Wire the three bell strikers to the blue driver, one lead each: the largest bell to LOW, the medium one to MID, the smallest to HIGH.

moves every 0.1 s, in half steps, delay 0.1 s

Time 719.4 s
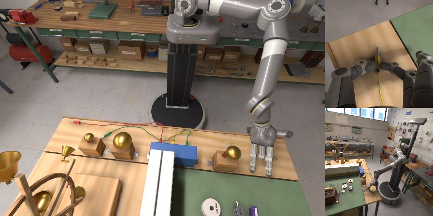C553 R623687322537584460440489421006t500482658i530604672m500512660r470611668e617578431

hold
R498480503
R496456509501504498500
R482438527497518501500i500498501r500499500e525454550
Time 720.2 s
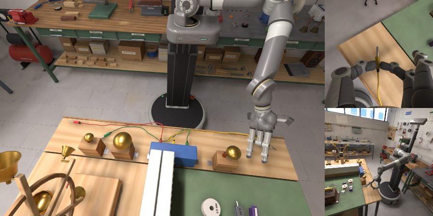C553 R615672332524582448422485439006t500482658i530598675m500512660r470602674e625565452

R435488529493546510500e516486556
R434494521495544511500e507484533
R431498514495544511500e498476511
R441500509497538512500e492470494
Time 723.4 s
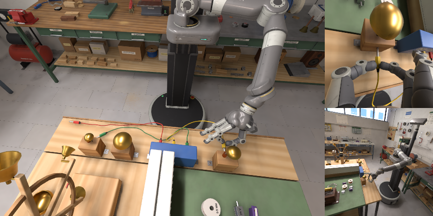C553 R571674328458577452409462519006t500482658i530598675m500512660r470602674e626583449

R497500493
R498502496
R498506499
R497506501
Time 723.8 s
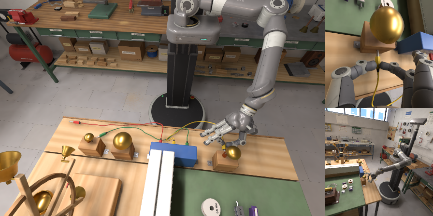C553 R570674327458577452409462519006t500482658i530598675m500512660r470602674e625583448

R497504501
R497502501
hold
hold
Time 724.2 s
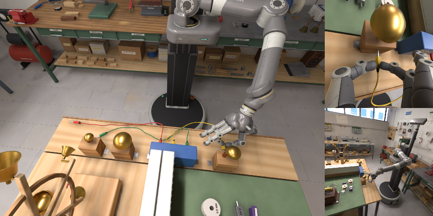C553 R570675327458577452409462518006t500482658i530598675m500512660r470602674e625583448

hold
hold
hold
R494506501499502490500t500507496m500489494r500504498
R493512500499502480500t500501500m500499500r500501500
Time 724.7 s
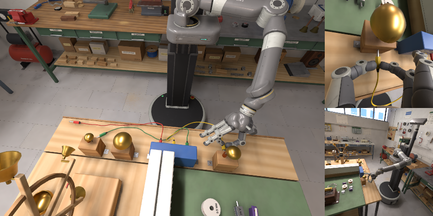C553 R570675327458577452409462518006t500482658i530598675m500512660r470602674e625583448

R490516501497500476500t500498500m500501500e479436460
R490518501498500477500t500497500m500502500
R493516500499502483500t500498500
R496508499498500489500
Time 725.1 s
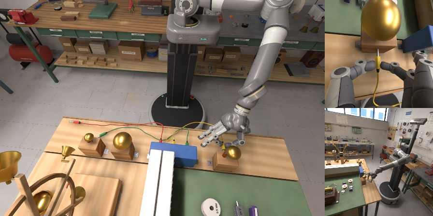C553 R569678327472582451404479520011t500479658i530598675m500514660r470601675e620569439

R499500502499500494500t500501500i500505497m500502500r500506497
hold
Ri500504498
Rr500501500
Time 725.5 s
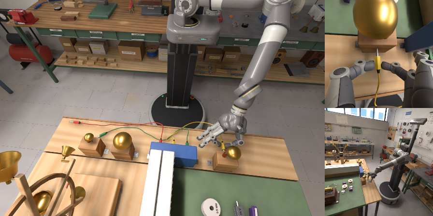C553 R569678327474583450404482520013t500479658i530601673m500516661r470604673e619566438

R500500500t500502499i500522484m500495499r500517487
Rr500519485
Rm500498500
Rt500508496i500503497m500490494r500504496
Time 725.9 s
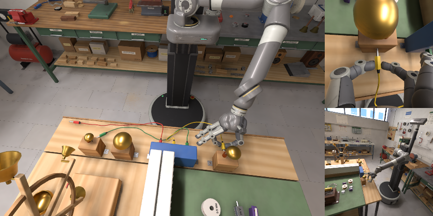C553 R569678327474583450404482520011t500480658i530618662m500514660r470617663e619566438

Rt500515491i500494505m500479486r500494505
Rt500520488i500492506m500472479r500492506
Ri500492506r500492506
R500496500i500492506m500472481r500492506
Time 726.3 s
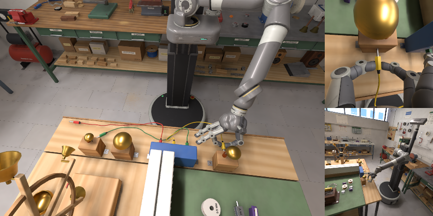C553 R569678327474583450404482520007t500483656i530617663m500513659r470616663e619566438

R499496497501500503500t500518490i500492505r500492505
R499496494501500513500i500492505r500492505
R499498490503500521500i500492505m500471480r500492505
R499498490499500504500i500492505r500492504
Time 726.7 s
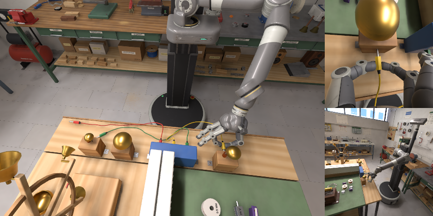C553 R569678327471582451404478519007t500483657i530608669m500513659r470608669e621570439

R497498486497500486500i500492504r500492504e472446462
R494498487499500497500i500491504r500493504
R496498488502500516500
R497498486499500504500r500496502
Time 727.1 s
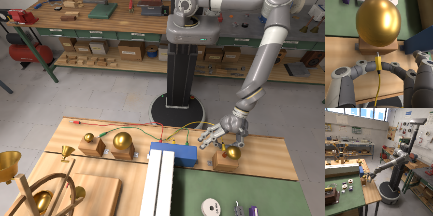C553 R569678325469582451405475519006t500483656i530597675m500513659r470598674e621573439

R497500483498500484500
R493498481499500494500
R495496482502500516500
R496498481499500504500e495508489
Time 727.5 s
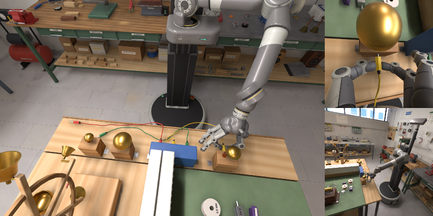C553 R569678323469582451405476519006t500483656i530595676m500513659r470595676e620573438

R496500481498500484500e467444456
R493498481501500496500e488486482
R493496481502500518500
R496496481500500519500
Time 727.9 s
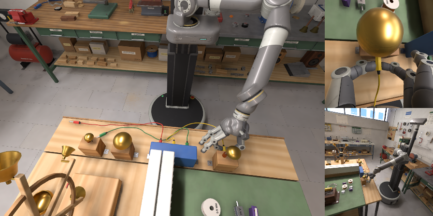C553 R569678322471583451404478519006t500483656i530595676m500513658r470595676e618569434

hold
hold
R496496488501500503500t500513494m500477487
R496496495t500505498m500491496
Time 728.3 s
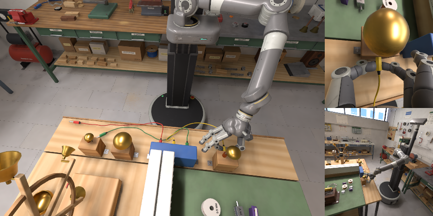C553 R569678322465580451406471519006t500484656i530595676m500513659r470595676e620576438

R497496498t500499500m500499500
R497496498t500498499m500501499
R498492499t500498499m500502499
R501488503t500497499m500503499
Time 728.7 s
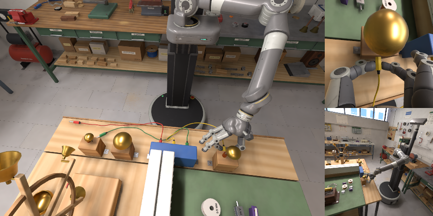C553 R569677322464580451407469519011t500480656i530595676m500515659r470595676e621576439

R501476520t500493501i500513493m500509500r500514493
R497466541501502498500t500492502i500520489m500508501r500517491
R472466561499506497500m500505501r500517490
R441474574499508497500t500499501i500516489r500516489
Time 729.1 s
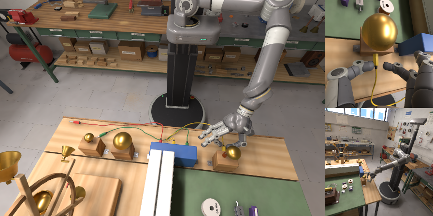C553 R568671328464580452407470520025t500474657i530609668m500522659r470608669e622567444

R423484576499512497500t500502500i500511492r500513490
R418490573498514496500i500509493r500509493e477432492
R423494562499512497500r500505496e467434478
R426494550499512497500e457436467
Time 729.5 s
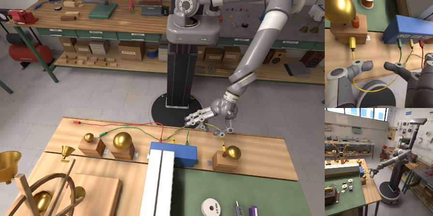C553 R551668344462580454408473529025t500474657i530623658m500523660r470623658e617550442

R427496541499512497500i500501499e465458470
R422498535499514497500e491502482
R418500530499514497500
R410500524498514496500
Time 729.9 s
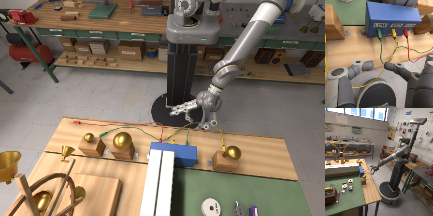C553 R535667353460581457411476538025t500475658i530624657m500523660r470625657e614548437

R397500518498518496500
R387500514498520496500
R387500514497520493500
R389498515496520495500
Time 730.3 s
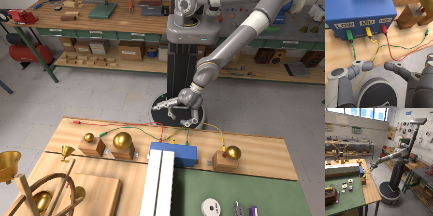C553 R515667356457581460415479548025t500475658i530625657m500523660r470625657e611554429

R389500515498520496500
R387500514498518496500
R387500514496518495500
R389498513496520495500
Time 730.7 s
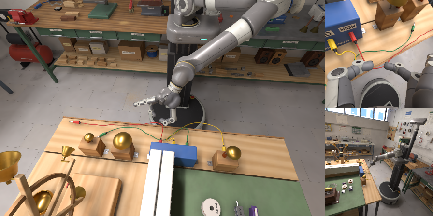C553 R490667359455582465422483561025t500475658i530625657m500523660r470625657e599559414

R389498513495520497500
R387502507497518498500
R387504500498518496500
R390506489497516498500
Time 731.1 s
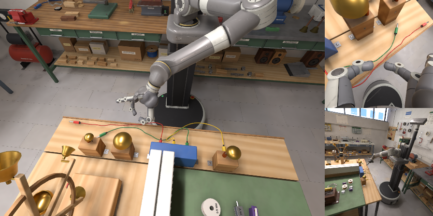C553 R462667361453583470433488573025t500475658i530625657m500523660r470625657e576561397

R392510479497516498500
R394512468497514498500
R394514464497512498500
R407524467497510498500e416536478
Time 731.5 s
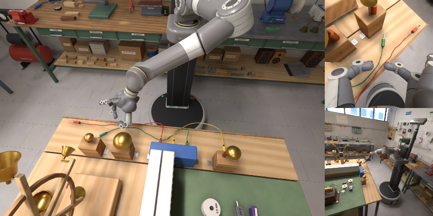C553 R440670357452584474441491580025t500475658i530625657m500523660r470625657e558563391

R423536471498508499500
R451542480497506501500
R479540488
R496528495
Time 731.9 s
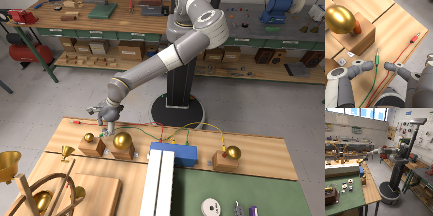C553 R423677351452584476446493584025t500475658i530625657m500523660r470625657e542572387

R501512498
hold
hold
R502502501
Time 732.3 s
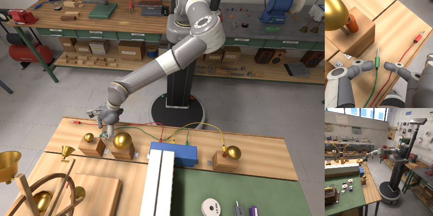C553 R422680350451584475446493584025t500475658i530625657m500523660r470625657e541575386

R502516501
R502530501
R499532502
R500526500502500501500
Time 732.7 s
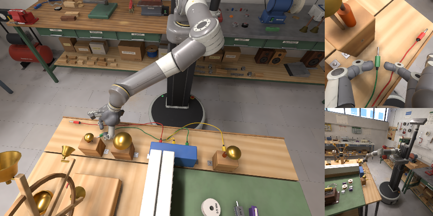C553 R423685350451584475446493584025t500475658i530625657m500523660r470625657e540577386

R500514500
hold
hold
hold
Rt500505500m500495500
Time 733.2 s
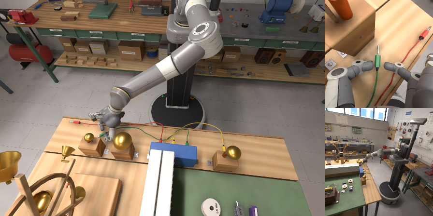C553 R422688350451584476446493584025t500475658i530625657m500523660r470625657e540580386

hold
hold
Rt500503500m500495500
Rt500503500
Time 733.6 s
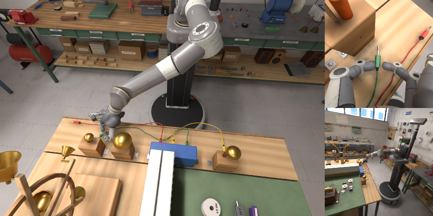C553 R422688350451584476446493584015t500479658i530625657m500517660r470625657e540580386

Rt500503500m500495500
Rt500504500m500495500
Rt500504500m500495500
Rt500500499m500499500
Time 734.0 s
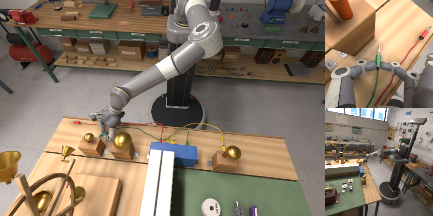C553 R422687350451584476446493584008t500482659i530625657m500513661r470625657e540580386

R500502500t500504497i500497503m500493496r500498501
Rt500508494i500493506m500486491r500495504
Rt500511493i500493506m500482488r500493506
Ri500492506r500492506
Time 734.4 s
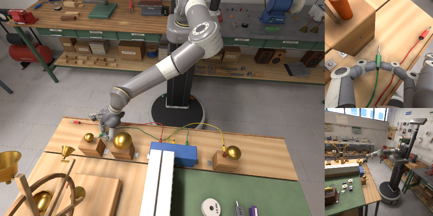C553 R422688350451584476446493584008t500482658i530619662m500513660r470620661e540580386

Rt500512493i500492506m500480488r500492506
Ri500492506r500492506
Ri500492505r500492505
Ri500492505r500492505
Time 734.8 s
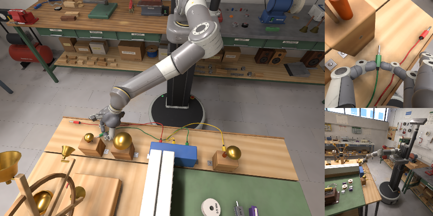C553 R422687350451584476446493584008t500482658i530610669m500513660r470610668e540580386

Ri500493504r500492505
Ri500493504r500492505
hold
Ri500495502
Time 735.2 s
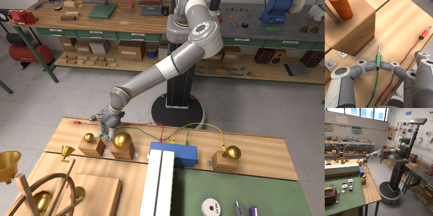C553 R422687350451584476446493584008t500482658i530602673m500513660r470602674e540580386

hold
Ri500496502
R504488501i500496502
R511464502500496500500
R526450505502484504500e536468504
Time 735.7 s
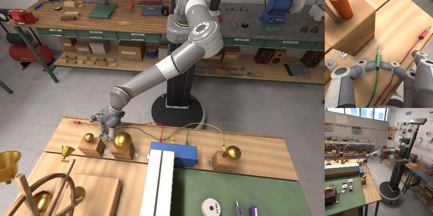C553 R423687350451584476446493584008t500482658i530596676m500513660r470600675e540579386

R545454508507468507500e558480507
R557470511511456509500
R556482510511452512500
R553492511510452514500
